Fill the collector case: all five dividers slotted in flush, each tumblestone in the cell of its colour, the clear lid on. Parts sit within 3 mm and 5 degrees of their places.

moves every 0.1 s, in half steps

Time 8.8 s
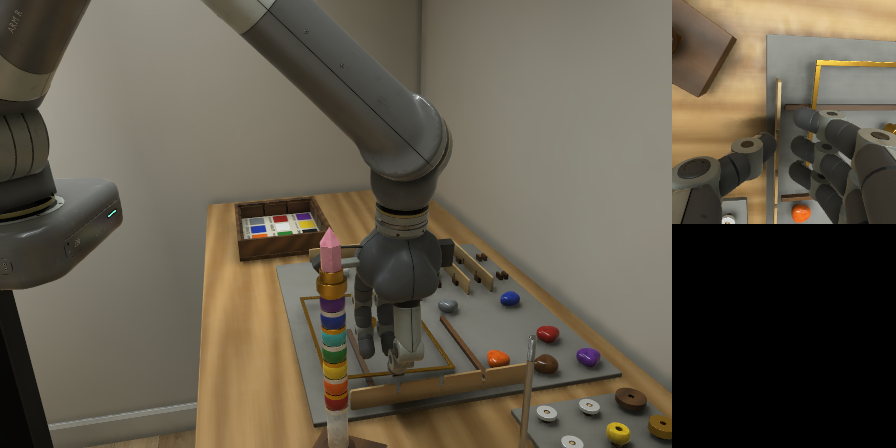C520 R511598407497599511482488598013t500481676i530517678m500517678r470517678e436467409

R502506501499500497500
hold
hold
R515504503
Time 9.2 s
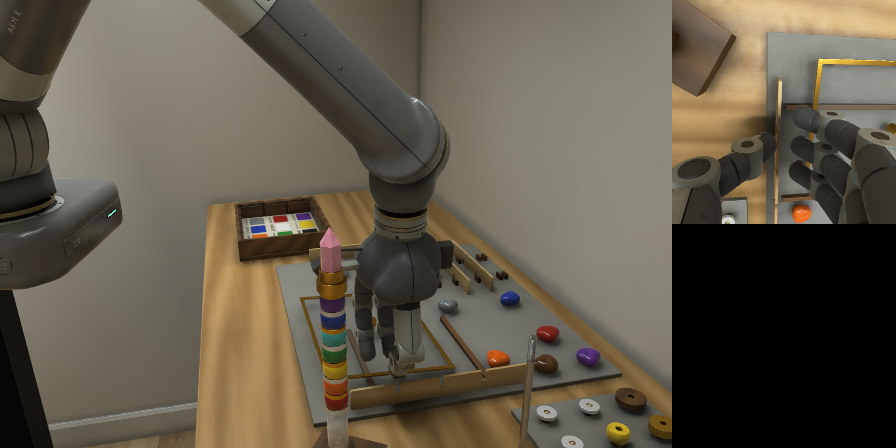C520 R511599407498599511482489598013t500481676i530517678m500517678r470517678e436467408

R534510507
R551518511500498500500
R556524510
R539536507
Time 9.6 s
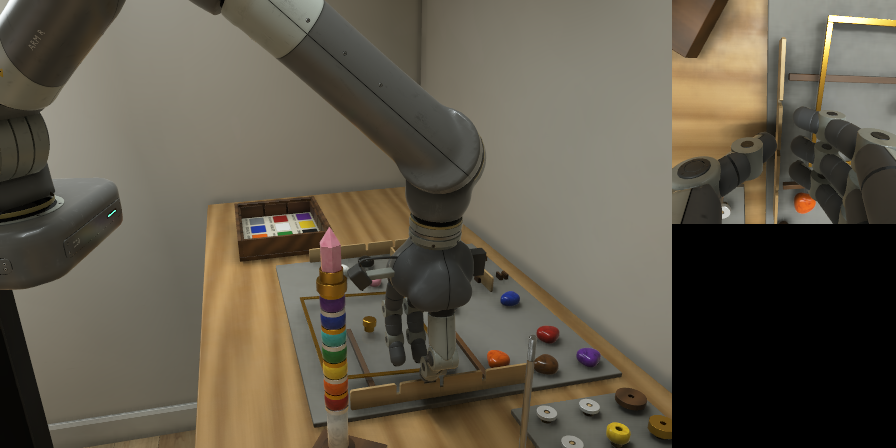C520 R522603409497599511481488598013t500481676i530517678m500517678r470517678e444475409

R519544504
R506538502
R501528498
R498516499
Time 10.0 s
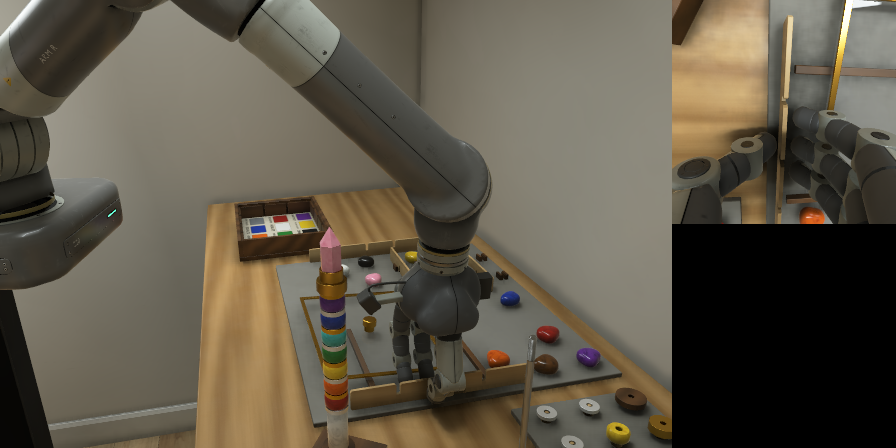C520 R523611409498599511481488598013t500481676i530517678m500517678r470517678e448481408

hold
R500498500
hold
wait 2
Rt500506500i500496501m500496501r500496501
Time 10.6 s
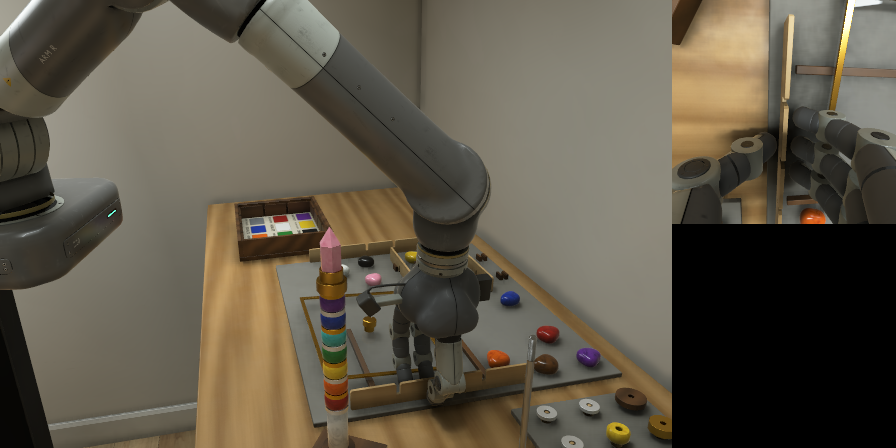C520 R523611409498599511481489598013t500481676i530517678m500517678r470517678e448481408

hold
Rt500506500i500495500m500495500r500495500
Rt500506500i500494500m500494500r500494500
Rt500506500i500494500m500494500r500494500
